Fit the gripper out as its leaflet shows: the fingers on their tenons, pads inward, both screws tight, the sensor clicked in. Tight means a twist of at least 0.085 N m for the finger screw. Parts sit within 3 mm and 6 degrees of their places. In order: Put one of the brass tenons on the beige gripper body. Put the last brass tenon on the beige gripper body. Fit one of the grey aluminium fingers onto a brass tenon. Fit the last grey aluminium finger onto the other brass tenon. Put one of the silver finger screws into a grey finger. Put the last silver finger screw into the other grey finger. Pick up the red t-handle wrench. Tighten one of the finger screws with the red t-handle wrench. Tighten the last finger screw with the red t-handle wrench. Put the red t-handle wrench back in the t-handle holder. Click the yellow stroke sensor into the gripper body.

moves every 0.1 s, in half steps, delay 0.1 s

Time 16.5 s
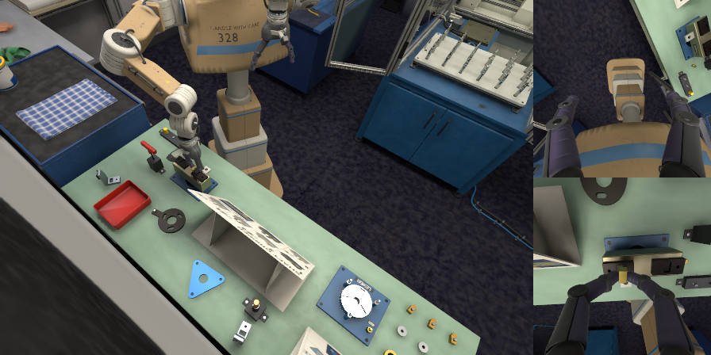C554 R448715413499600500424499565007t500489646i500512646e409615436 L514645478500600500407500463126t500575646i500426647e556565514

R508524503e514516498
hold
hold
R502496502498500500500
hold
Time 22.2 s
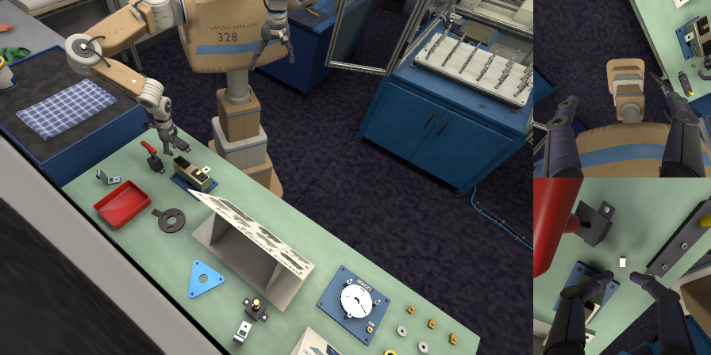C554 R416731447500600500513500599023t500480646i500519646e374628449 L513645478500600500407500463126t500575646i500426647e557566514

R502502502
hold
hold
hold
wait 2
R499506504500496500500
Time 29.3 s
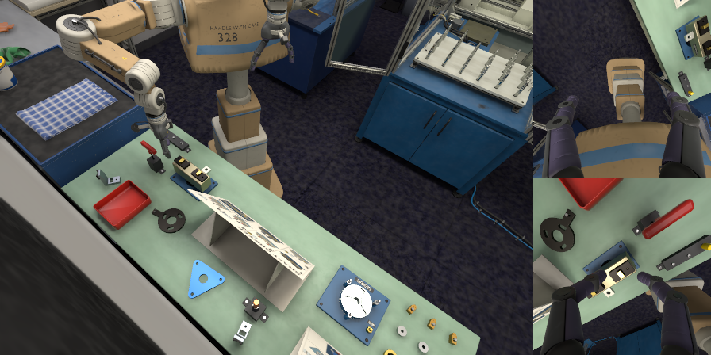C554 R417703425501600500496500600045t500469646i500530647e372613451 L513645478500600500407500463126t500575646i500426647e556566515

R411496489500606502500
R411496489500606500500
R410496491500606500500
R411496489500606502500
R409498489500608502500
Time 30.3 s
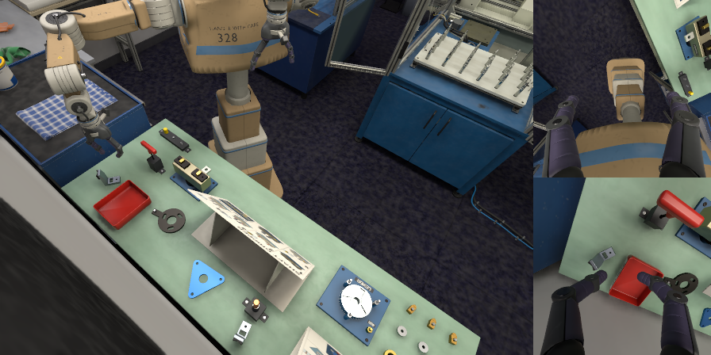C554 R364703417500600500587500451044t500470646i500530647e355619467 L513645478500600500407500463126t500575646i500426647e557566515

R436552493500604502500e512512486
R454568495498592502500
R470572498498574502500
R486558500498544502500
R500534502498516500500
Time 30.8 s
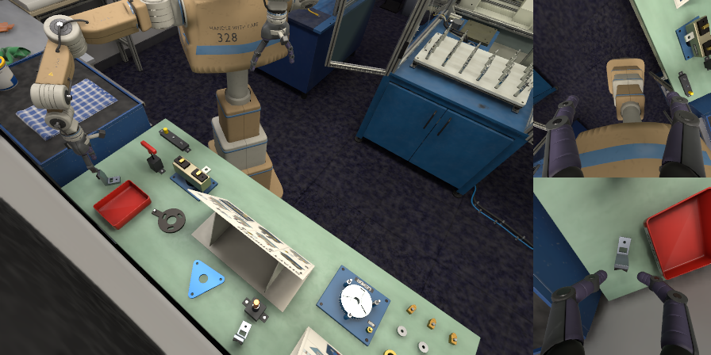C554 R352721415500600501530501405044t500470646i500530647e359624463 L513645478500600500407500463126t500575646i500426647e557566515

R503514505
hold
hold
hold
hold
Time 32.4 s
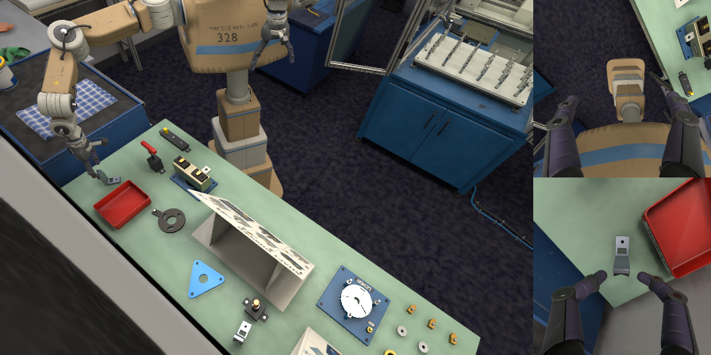C554 R353725416500600500529500404044t500470646i500530647e359625462 L513645478500600500407500463126t500575646i500426647e557566515

R501540506
R501546504
R501544504
R501530504
R501518504t500505500i500495500
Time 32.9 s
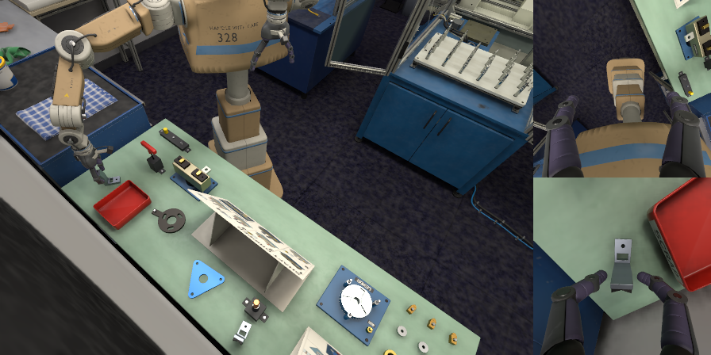C554 R353736416499600501529501404044t500470646i500530647e363631459 L513645478500600500407500463126t500575646i500426647e557566515

R502506502
Rt500505500i500495500
Rt500505500i500495500
Rt500505500i500495500
Rt500505500i500495500
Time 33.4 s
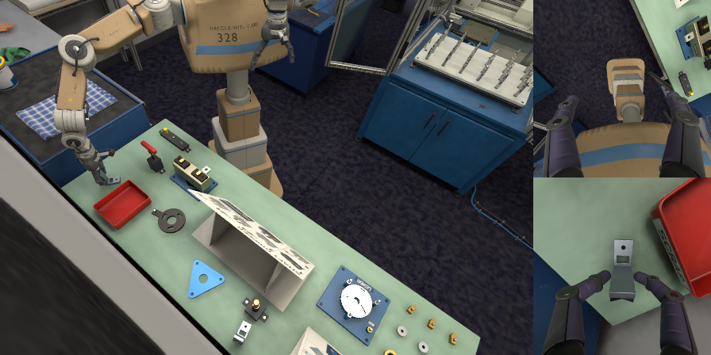C554 R353738416499600500529500404029t500478646i500523647e364632458 L513645478500600500407500463126t500575646i500426647e557566515

Rt500499500i500495500
Rt500505498i500491497
Rt500516493i500477490
Rt500527488i500465482
Rt500528487i500463480
hold
Ri500462479
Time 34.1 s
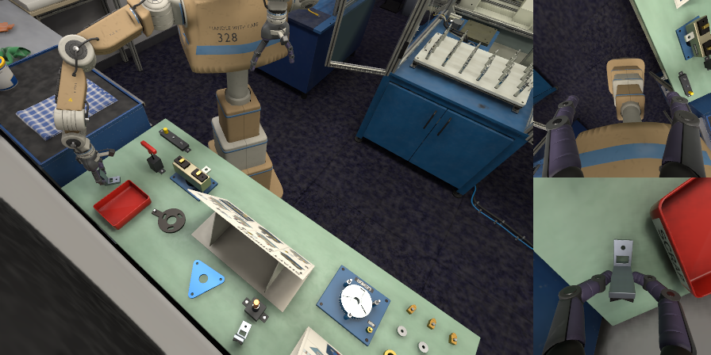C554 R353738416499600500529500404023t500480645i500520646e364632458 L513645478500600500407500463126t500575646i500426647e557566515

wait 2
R501484504
R505470505500498500500
R520446505500490500500
R538424505500480500500
R565414511500464500500
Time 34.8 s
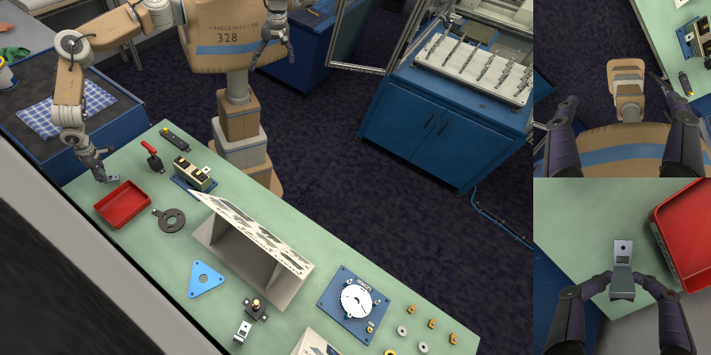C554 R356730416499600500534500406023t500480645i500520646e359626462 L513645478500600500407500463126t500575646i500426647e557566515

R591410513500446500500
R607408515502426500500
R609410516502412500500e512470484 Le495502495
R611410514502404500500e524466473
R615412515502396500500e533454464
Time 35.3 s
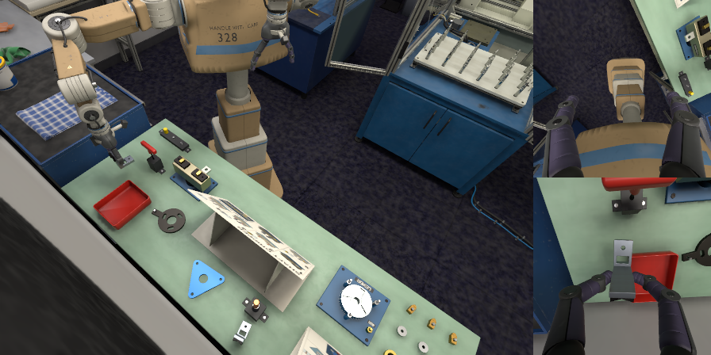C554 R381706419499600498583500444023t500480645i500520646e359618463 L514645478500600500407500463126t500575646i500426647e557566514

R611430516504398501500e543450458
R613446516504396501500e558444452
R613470516504398501500e568450449
R613492516502402498500e570466451
R611516518502414498500e576484450
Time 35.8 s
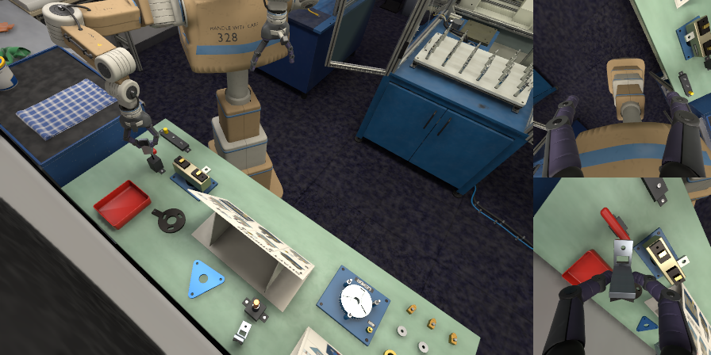C554 R414693422499600499590501543023t500480645i500520646e373605451 L514645478500600500407500463126t500575646i500426647e557566514

R605536517502426500500e582502449
R587554513502446498500e573526456
R563564511500464498500
R535554509500480498500
R513532506
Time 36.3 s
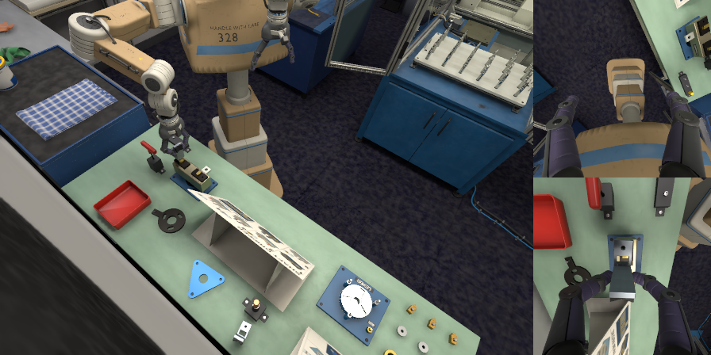C554 R433706425499600500562501578023t500480645i500520646e390610441 L514645478500600500407500463126t500575646i500426647e557566514

R503514505
hold
R501496504498500500500
R502496502
hold
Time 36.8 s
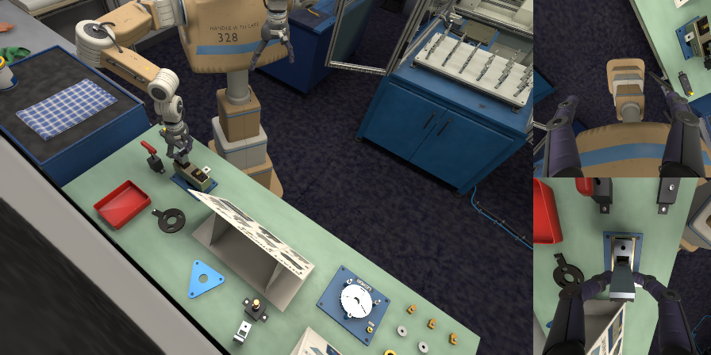C554 R434709425500600499561501579023t500480645i500520646e390612441 L513645478500600500407500463126t500575646i500426647e557566514

hold
hold
R501496504
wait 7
R499500504502500500500
R499504504
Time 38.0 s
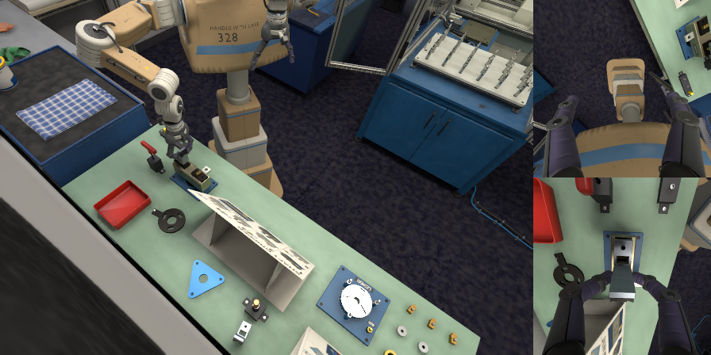C554 R434710425500600500562500579023t500480645i500520646e390612441 L513645478500600500407500463126t500575646i500426647e557566514

R501512504502500502500
R501516504
R502514502
R502508502
hold
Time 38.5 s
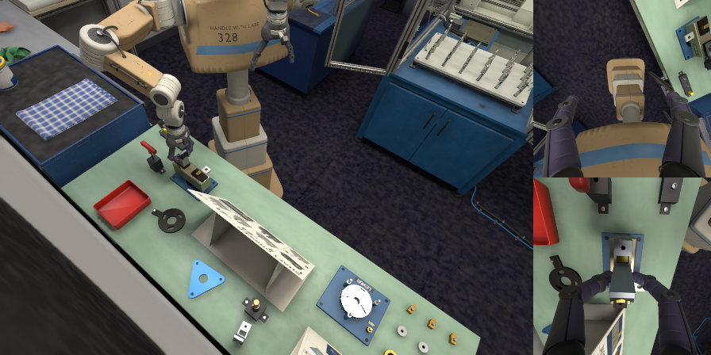C554 R434714425499600501562500579023t500480645i500520646e392615440 L513645478500600500407500463126t500575646i500426647e557566514

hold
R499498504t500520491i500470486
Rt500507498i500489497
Rt500499500i500501500
Rt500497500i500503500
Rt500496500i500504500
Rt500494500i500506500
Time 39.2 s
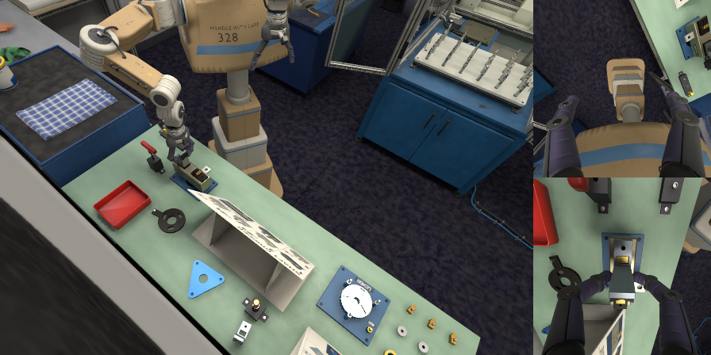C554 R433714425499600501562500579032t500476645i500524646e392615440 L513645478500600500407500463126t500575646i500426647e557566514

R502496502
hold
hold
hold
R502482502t500498500i500502500
R502464502
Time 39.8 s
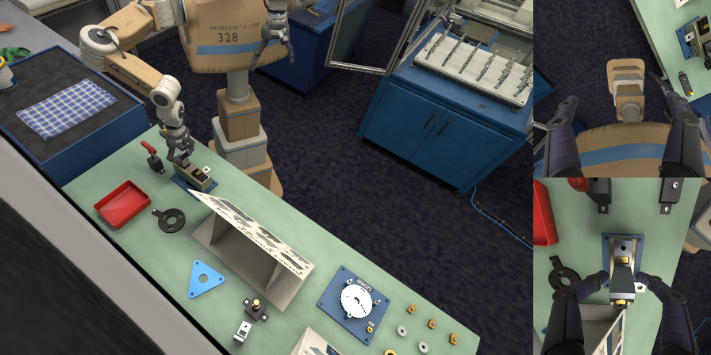C554 R433713425499600501562500579040t500472645i500528646e392614440 L514645478500600500407500463126t500575646i500426647e557566514

R501440504
R499418504
R492406503500500500500e486448516
R482402499e483442522
R464398497e471436532
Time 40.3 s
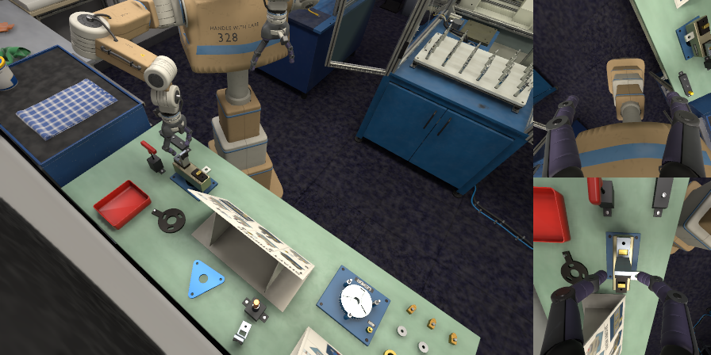C554 R432694425499600500562500579043t500470645i500530646e387602444 L514645478500600500407500463126t500575646i500426647e557566514

R448400495e468436540
R443402492e470440542
R447410492e478446541
R460432496e490460529
R474454498
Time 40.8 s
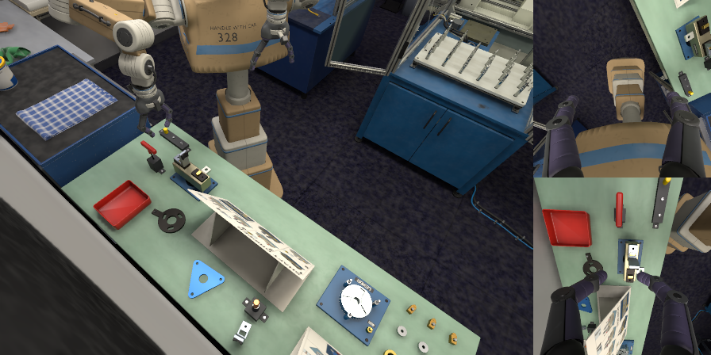C554 R418668422500600500562500579044t500470645i500530646e378588456 L513645478500600500407500463126t500575646i500426647e557566514

R490476501
hold
R502496502
hold
hold
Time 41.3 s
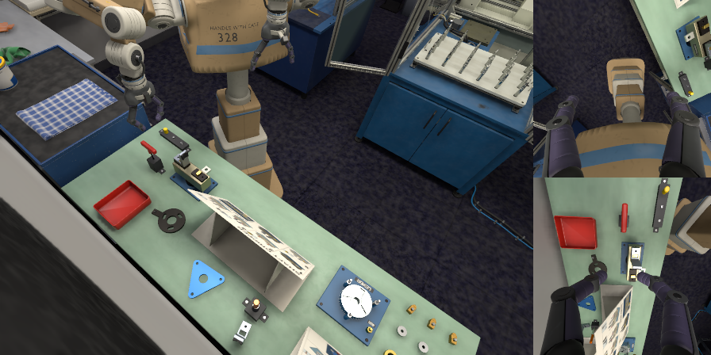C554 R416666421499600501562500579044t500470645i500530646e378586456 L514645478500600500407500463126t500575646i500426647e557566514

B501501500
B504502500
B507503500
B510504500
B513505500
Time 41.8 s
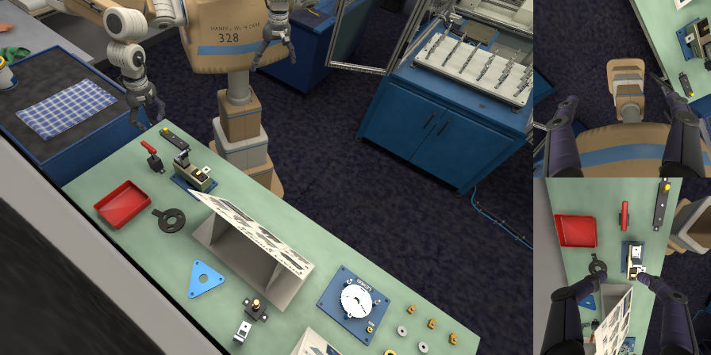C554 R419666419499600501562500579044t500470645i500530646e380586454 L516645476500600500407500463126t500575646i500426647e559566512

B517506500
B520507500
B522509500
B524510500
B527511500
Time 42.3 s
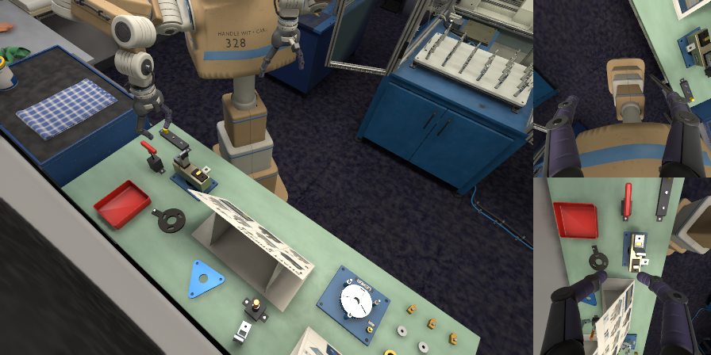C554 R428666410499600501562500579044t500470645i500530646e388586446 L525645467500600500407500463126t500575646i500426647e567566504

B530512500
B533513500
B535514500
B537515500
B537515500
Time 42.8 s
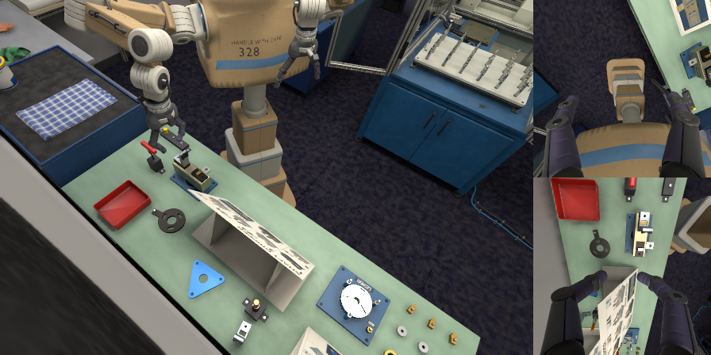C554 R442666395499600501562500579044t500470645i500530646e402586431 L539645452500600500407500463126t500575646i500426647e580566489

B540515500
B542516500
B543517500
B544518500
B545518500
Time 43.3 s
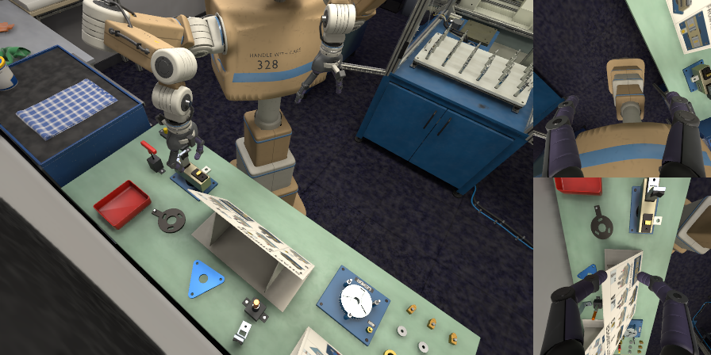C554 R457666379499600501562500579044t500470645i500530646e418586414 L554645436500600500407500463126t500575646i500426647e597566472

B547519500
B546519500
B548519500
B548519500
B548519500
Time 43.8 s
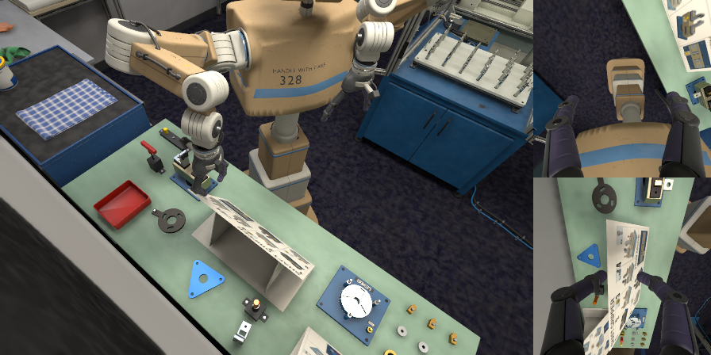C554 R476666359499600501562500579044t500470645i500530646e437586394 L573645416500600500407500463126t500575646i500426647e616566452

B548519500
B547519500
B546518500
B546518500
B545518500
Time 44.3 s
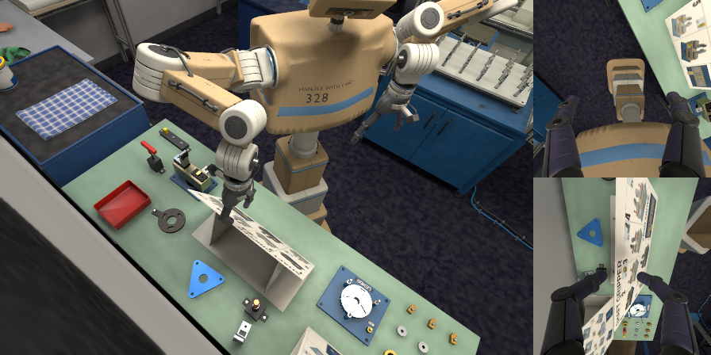C554 R497666337499600501562500579044t500470645i500530646e456586374 L594645394500600500407500463126t500575646i500426647e635566432

B544518500
B542517500
B541516500
B539515500
B538515500
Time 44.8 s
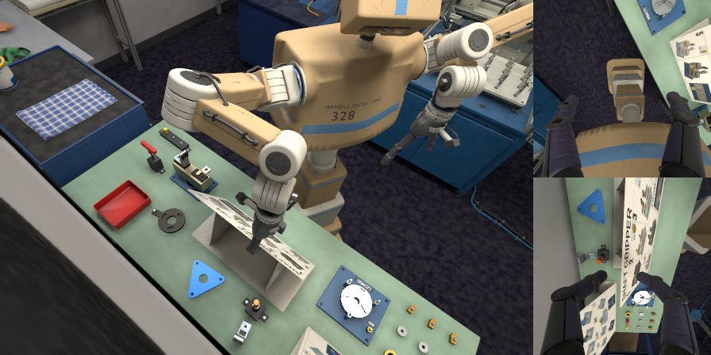C554 R512666321499600501562500579044t500470645i500530646e473586356 L609645378500600500407500463126t500575646i500426647e652566414

B536514500
B533513500
B531513500
B530512500
B526510500
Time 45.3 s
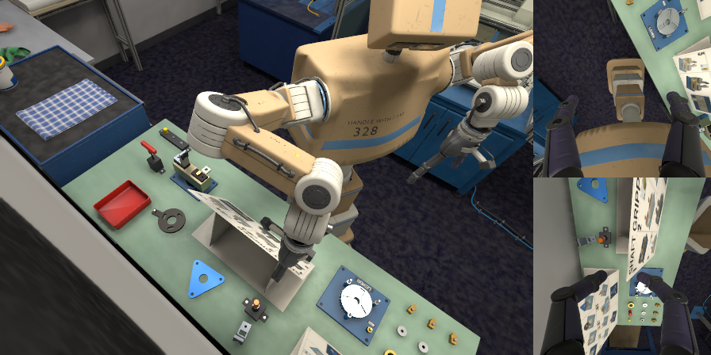C554 R526666306499600501562500579044t500470645i500530646e486586342 L624645363500600500407500463126t500575646i500426647e666566400

B524509500
B521509500
B518507499
B516506499
B513505500
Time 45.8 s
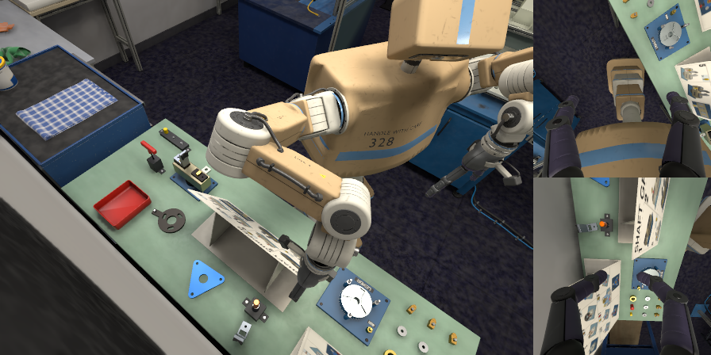C554 R533666299499600501562500579044t500470645i500530646e494586334 L630645355500600500407500463126t500575646i500426647e674566391

B509504500
B506503500
hold
hold
hold
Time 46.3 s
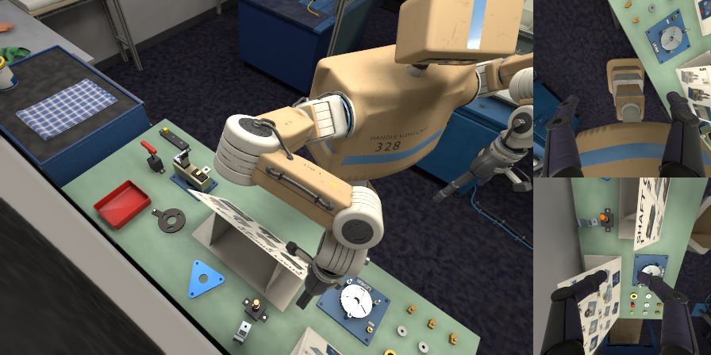C554 R535666297499600501562500579044t500470645i500530646e497586331 L633645353500600500407500463126t500575646i500426647e676566389

hold
hold
R494510499500508500500
R482526495500518500500
R464552487498534500500
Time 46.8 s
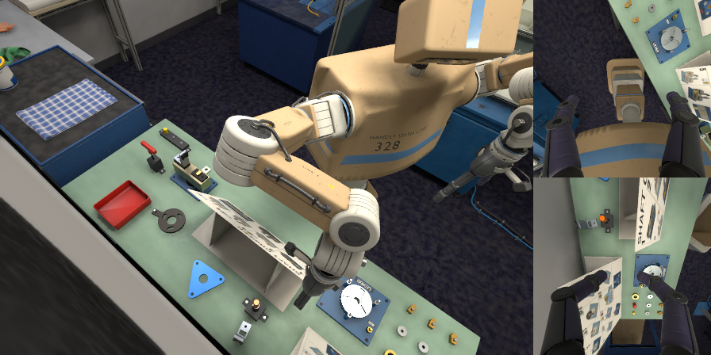C554 R534669296499600501567500575044t500470645i500530646e496588331 L633645353500600500407500463126t500575646i500426647e676566389

R445574478498552500500
R426584469498570500500
R412588463498584502500
R405590460498592502500
R401594459498594502500e485570492
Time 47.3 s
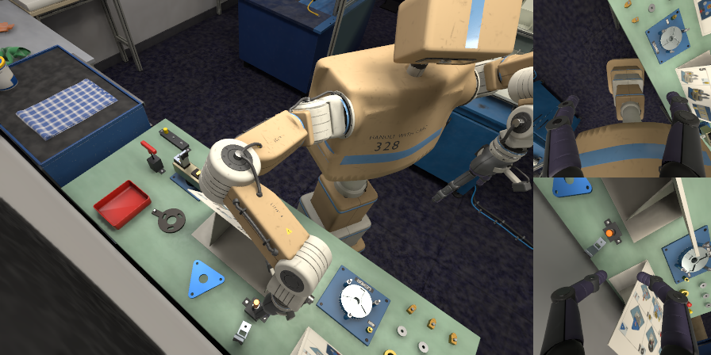C554 R510695285500600502600500508044t500470645i500530646e489604329 L632645353500600500407500463126t500575646i500426647e676566389

R410592463496584501500e494574489
R423592471496570501500e504570486
R445588478496552501500e512564484
R466580487496534499500
R483560493498518500500
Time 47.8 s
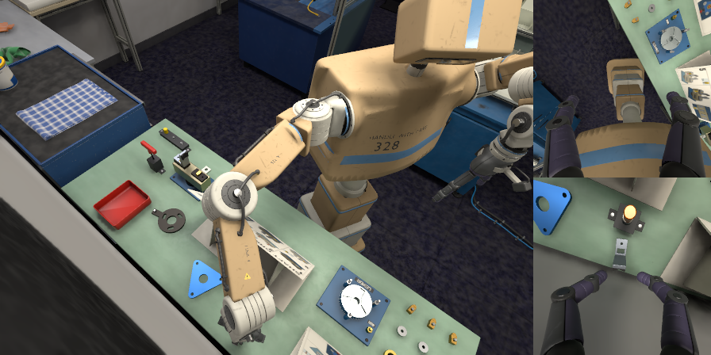C554 R494719278500600501591500458044t500470645i500530646e490621326 L633645353500600500407500463126t500575646i500426647e676566389

R496534499498506502500
R502514502
hold
hold
hold
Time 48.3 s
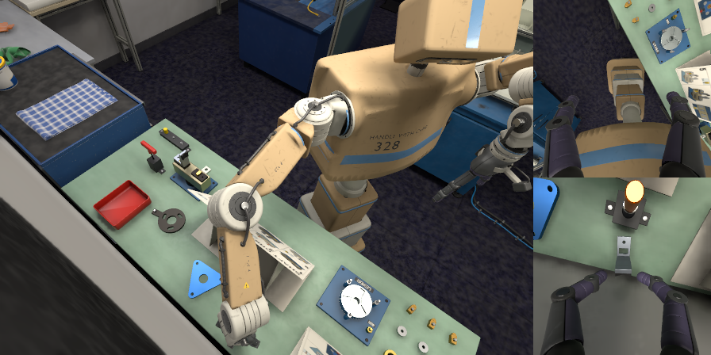C554 R494723278499600500590501457044t500470645i500530646e491624325 L632645353500600500407500463126t500575646i500426647e676566389

hold
hold
R504504503
R506514503498500498500
R504528503
R502540502
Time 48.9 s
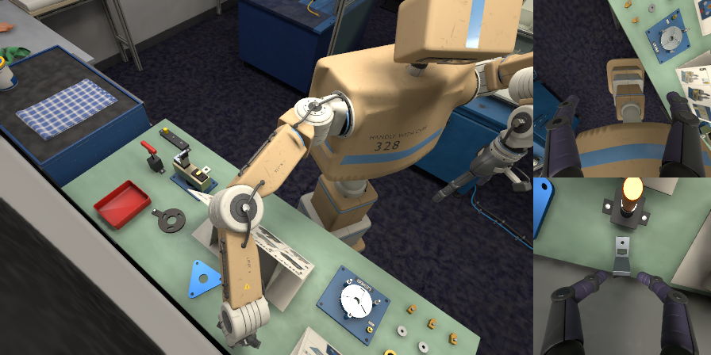C554 R494726277500600500590500457044t500470645i500530646e492626324 L633645353500600500407500463126t500575646i500426647e676566389

R503548505
R503544505
R501532504
R499518504t500504500i500495500
R501506504
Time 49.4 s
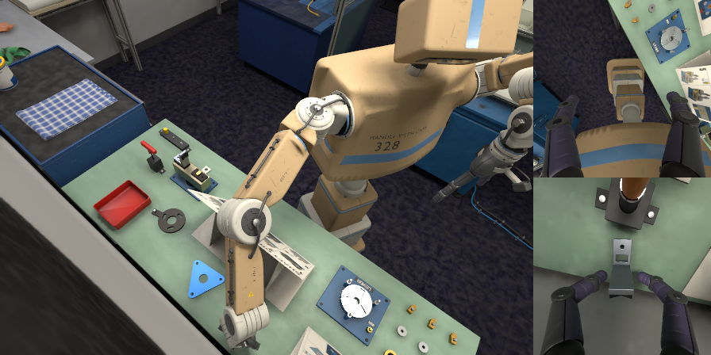C554 R494737278500600500590500457042t500471645i500529646e496633323 L633645353500600500407500463126t500575646i500426647e676566389

Ri500495500
Rt500504500i500495500
Ri500495500
Rt500504500i500495500
Rt500504500i500495500
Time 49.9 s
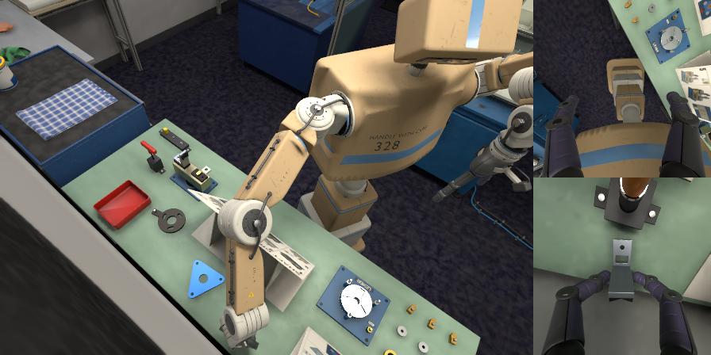C554 R494738277500600500590499457028t500477646i500521647e497633323 L633645353500600500407500463126t500575646i500426647e676566389

Rt500499500i500499500
Rt500509497i500485495
Rt500520492i500471486
Rt500527488i500462479
hold
Rt500527488
hold
Rt500526488
R501494504
R502482502
R502464502
